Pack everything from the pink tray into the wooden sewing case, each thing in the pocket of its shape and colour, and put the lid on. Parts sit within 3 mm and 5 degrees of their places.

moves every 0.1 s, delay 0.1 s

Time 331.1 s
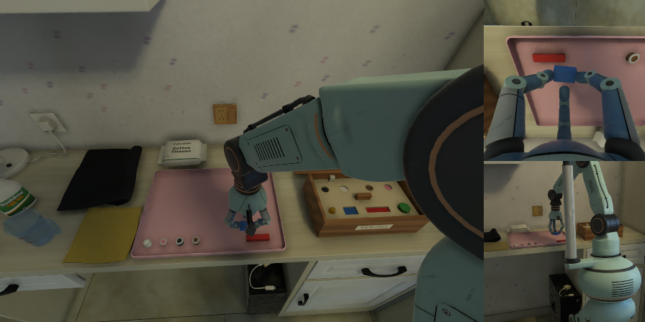C546 R512638327500600500411499545028t500474646i521516646m488507642e545521267 E497546

R550486509499501500500
R550487509
R550488509500500499500
R550489509
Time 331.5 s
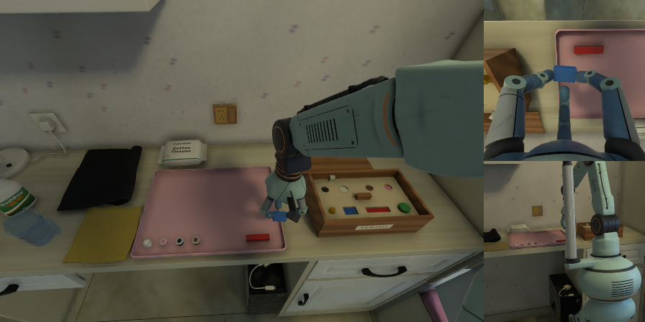C546 R535632331499600500411499546028t500473646i521515646m488507642e552519263 E497546

R551490509i493487496
R551491510
R551492510
R551495510
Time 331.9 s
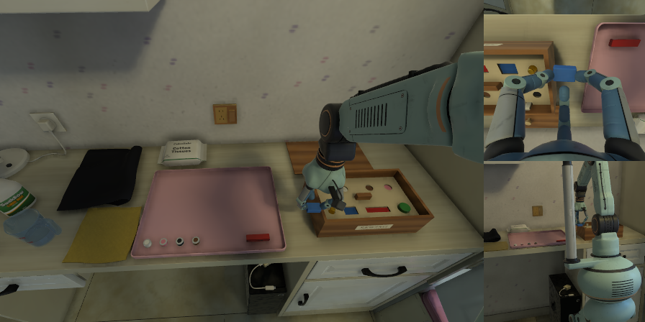C546 R557628335499600500411499546029t500473646i522515647m488507642e556518262 E497546

R552498510
R549504509
R544511508
R529519506
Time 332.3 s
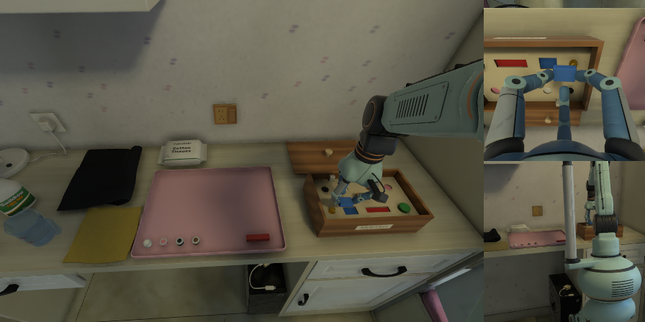C546 R579630339500600500411500546029t500473646i522515647m488507642e561521267 E497546

R515524503
R506518501
R501509500
R500503500501501500500
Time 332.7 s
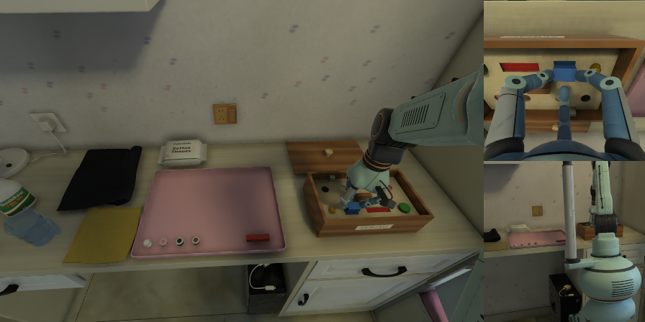C546 R583637340500600500411500546029t500473646i522515647m488507642e563523272 E497546

hold
R500500500500500500500
hold
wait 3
R500502500500498500500
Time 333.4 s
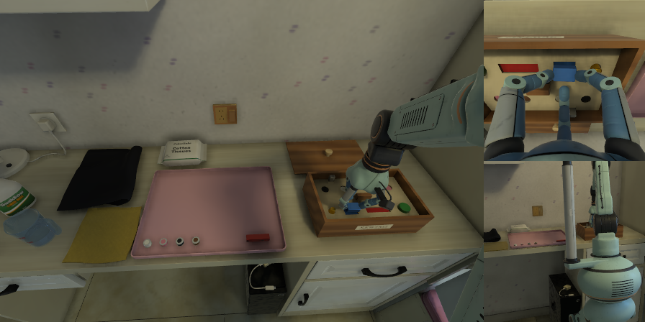C546 R583637340500600500411500546029t500473646i522515647m488507642e563523272 E497546

R500504499500496500500i493487495
R500505499500497500500
R500504499
R500504500
